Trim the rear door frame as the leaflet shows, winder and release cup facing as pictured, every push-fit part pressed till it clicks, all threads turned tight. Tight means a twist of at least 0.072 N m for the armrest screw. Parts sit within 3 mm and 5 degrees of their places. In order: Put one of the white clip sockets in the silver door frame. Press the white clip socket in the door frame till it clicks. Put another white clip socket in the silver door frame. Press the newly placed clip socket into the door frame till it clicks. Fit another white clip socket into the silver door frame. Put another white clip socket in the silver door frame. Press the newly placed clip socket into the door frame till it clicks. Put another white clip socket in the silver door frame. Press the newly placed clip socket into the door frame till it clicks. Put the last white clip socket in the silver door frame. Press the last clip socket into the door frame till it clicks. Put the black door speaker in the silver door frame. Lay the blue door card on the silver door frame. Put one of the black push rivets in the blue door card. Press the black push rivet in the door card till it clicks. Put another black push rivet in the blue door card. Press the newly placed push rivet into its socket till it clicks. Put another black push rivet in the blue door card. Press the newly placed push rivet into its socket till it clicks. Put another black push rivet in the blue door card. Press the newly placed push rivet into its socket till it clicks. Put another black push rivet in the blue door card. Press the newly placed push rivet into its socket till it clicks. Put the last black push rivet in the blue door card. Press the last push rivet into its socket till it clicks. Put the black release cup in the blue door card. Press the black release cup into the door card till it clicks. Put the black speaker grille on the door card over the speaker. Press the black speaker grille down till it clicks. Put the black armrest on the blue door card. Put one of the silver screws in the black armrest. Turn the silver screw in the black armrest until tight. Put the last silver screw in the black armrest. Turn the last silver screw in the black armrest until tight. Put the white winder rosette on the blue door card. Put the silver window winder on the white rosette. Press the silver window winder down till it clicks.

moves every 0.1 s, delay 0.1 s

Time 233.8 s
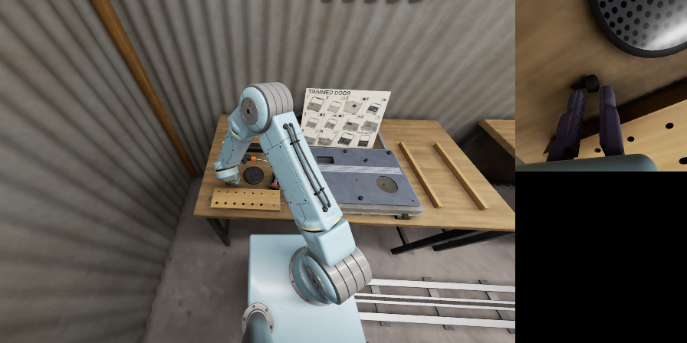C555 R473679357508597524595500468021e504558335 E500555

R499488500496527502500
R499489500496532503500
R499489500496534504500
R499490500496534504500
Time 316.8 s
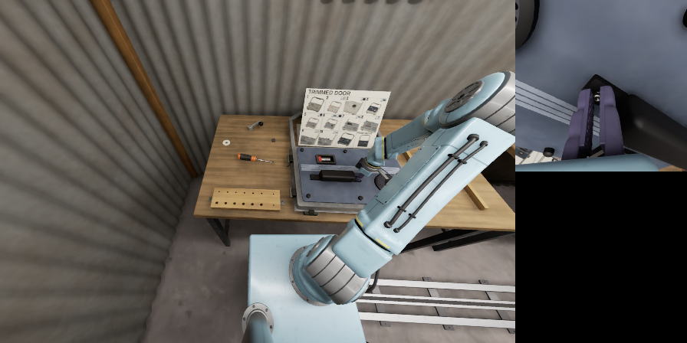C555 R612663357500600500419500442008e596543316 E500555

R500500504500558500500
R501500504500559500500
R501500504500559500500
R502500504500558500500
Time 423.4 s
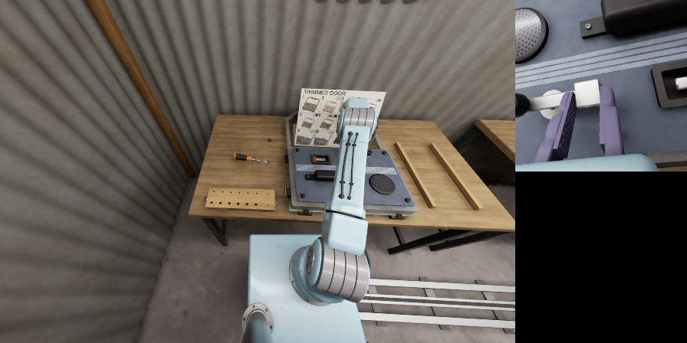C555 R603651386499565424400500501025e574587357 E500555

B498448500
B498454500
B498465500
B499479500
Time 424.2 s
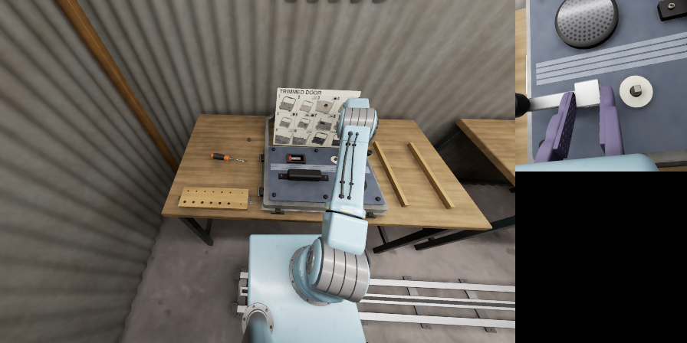C555 R603651386499565424400500501025e574587357 E500555

hold
hold
R493501500
R484503500500500499500
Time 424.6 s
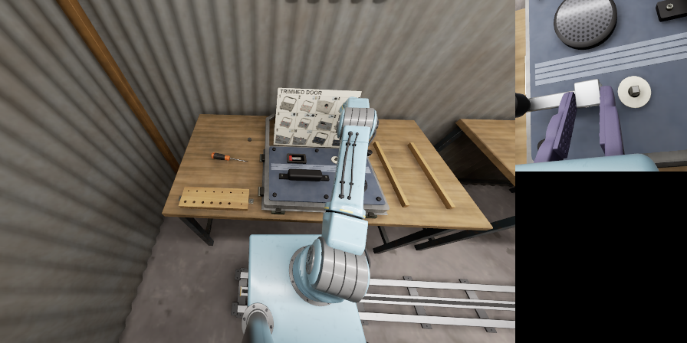C555 R603651386499565424400500501025e573587357 E500555

R476505501500500498500
R473506501500500498500
R477505500
R485503500500500499500
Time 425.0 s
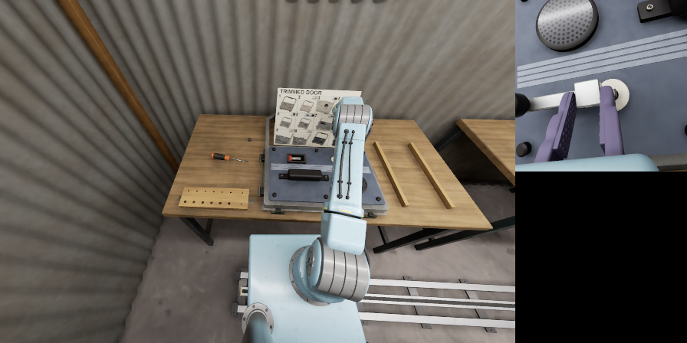C555 R593654386500565424400502501025e567583357 E500555

R493504500
R498507500
R500511500
R501513500
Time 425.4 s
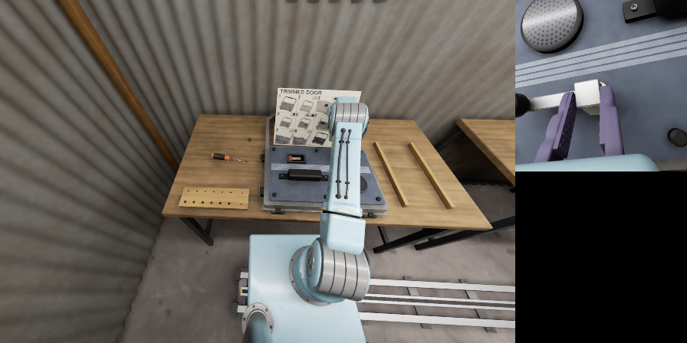C555 R590656386501565424400503501025e566585358 E500555

R500511500
R499507500
hold
hold
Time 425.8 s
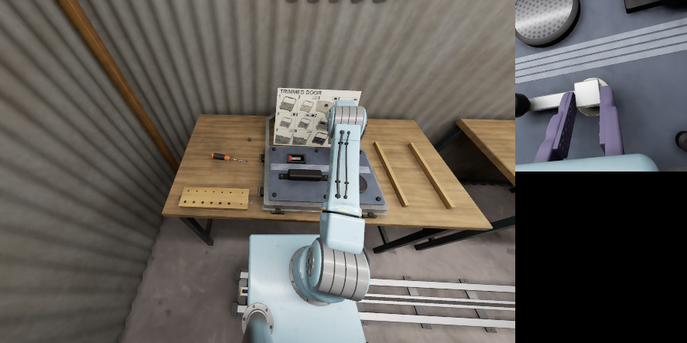C555 R590660386500564424400502501025e566587359 E500555

hold
R499502500500500499510
R499502500500500499507
hold
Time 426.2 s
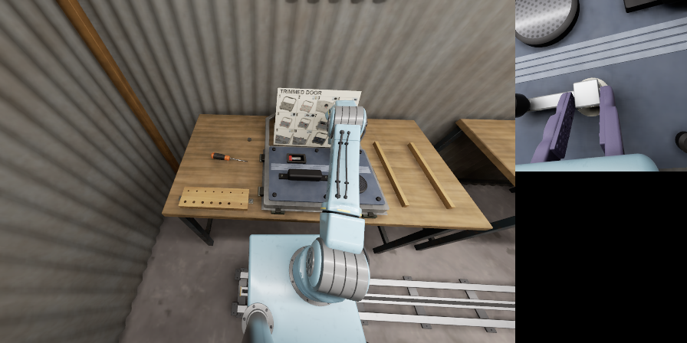C555 R590660386501564424400503501033e566587359 E500555

hold
R500495498
R500486494
R499484493501500500477
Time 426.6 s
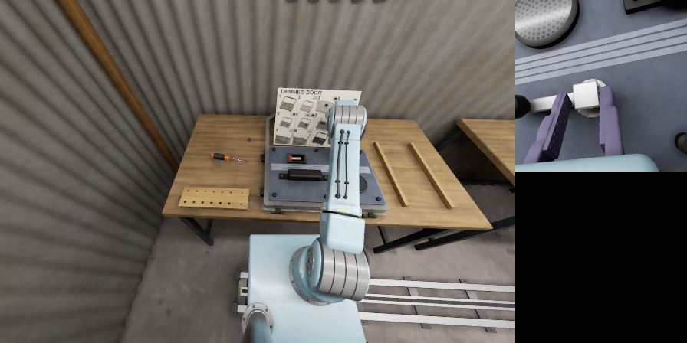C555 R590658384501565424400503501033e566584358 E500555

R499489496
R500497500
R501504500
R500507500
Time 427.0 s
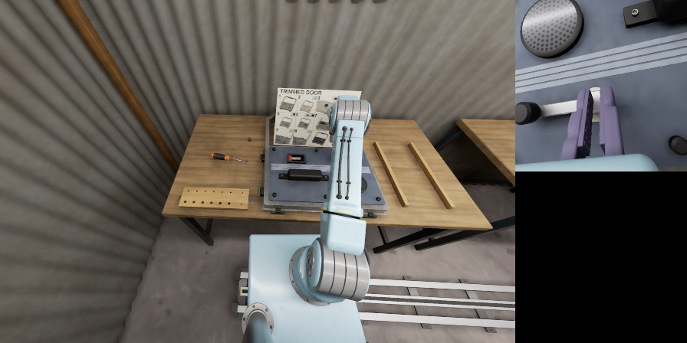C555 R590656384501565424400503501009e566581357 E500555

R500508500
R500509500
R500510500
R500512500
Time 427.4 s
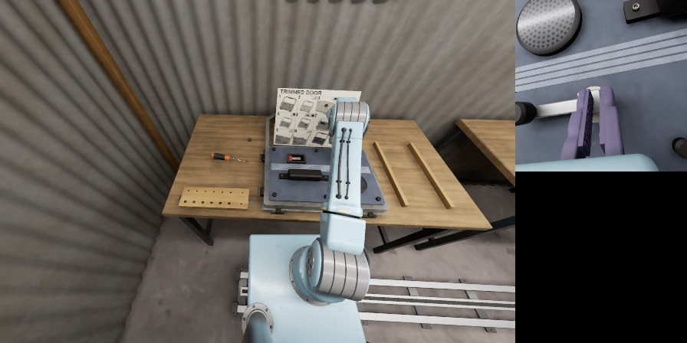C555 R590657384501565424400504502009e566582358 E500555

hold
hold
R500503500
R501495500501500502509
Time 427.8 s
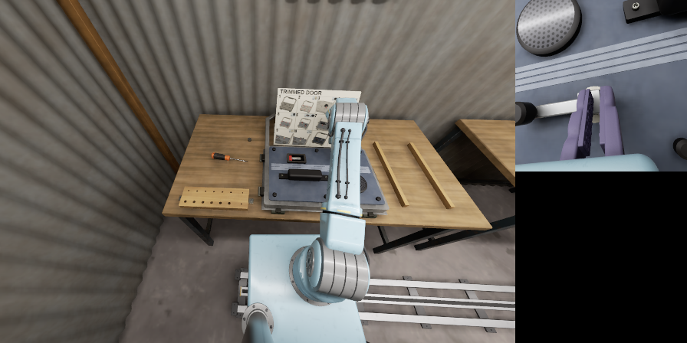C555 R590657384502564423400504501009e565583358 E500555

R505483501508500501500
R511472501515500500527
R516474502522501500500
R520480504527501500526
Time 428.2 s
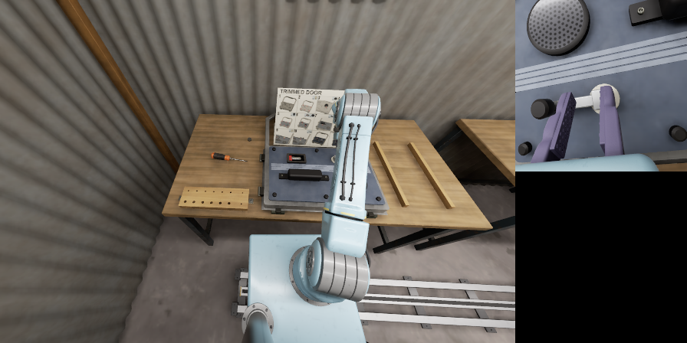C555 R594649384500578438400502502036e568568351 E500555

R523480504530501499500
R522480505530501499515
R518484505525501499500
R513489503517500500500
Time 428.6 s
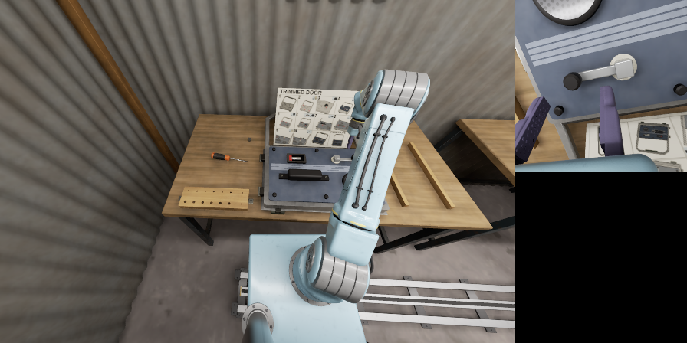C555 R602641386499596472400501505057e573553339 E500555

R507495502509500500500
hold
hold
hold
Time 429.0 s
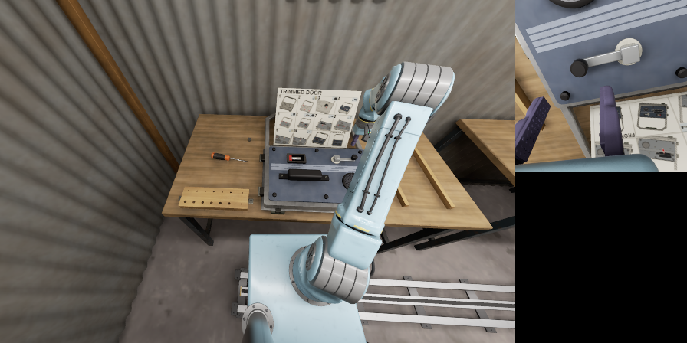C555 R605640387499599483400500505057e575547333 E500555

hold
R500500500
hold
hold
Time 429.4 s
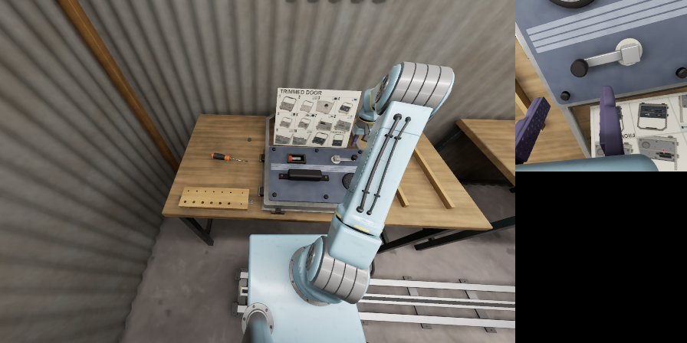C555 R605639387499599483400500505057e575547333 E500555

hold
hold
hold
hold
